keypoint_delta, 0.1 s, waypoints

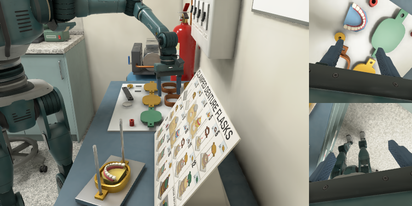R -446 122 488, 0 100 0, -76 0 -65, 110. L 59 396 930, 3 99 -13, -97 0 -24, 69. Base. Camera 1347, 0 43 90, 100 0 0

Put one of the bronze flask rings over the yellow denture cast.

R500501500 L526530585495502522498502503 B500500500
